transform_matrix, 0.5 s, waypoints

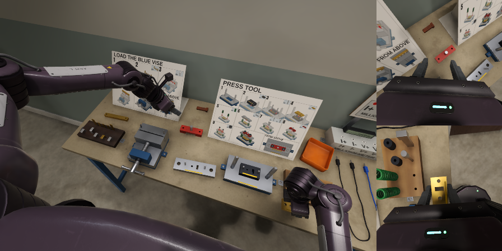R 395 -307 928, -1 -40 -92, -100 0 1, 40. L 613 255 1042, 42 -35 -84, -64 -77 0, 57. Base. Camera 127 27 1618, 57 19 -80, 32 -95 0
right matrix: 0.007 -1.000 -0.009 0.395 -0.915 -0.002 -0.403 -0.307 0.403 0.011 -0.915 0.928; gripper: 0.040
left matrix: 0.644 -0.642 0.417 0.613 -0.535 -0.767 -0.354 0.255 0.547 0.005 -0.837 1.042; gripper: 0.057
base: 0.000 0.000 0.000

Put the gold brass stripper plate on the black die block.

right matrix: 0.007 -1.000 -0.009 0.395 -0.916 -0.002 -0.402 -0.307 0.402 0.011 -0.916 0.928; gripper: 0.030
left matrix: 0.644 -0.642 0.417 0.613 -0.536 -0.767 -0.353 0.255 0.546 0.004 -0.838 1.042
base: 0.000 0.108 0.002
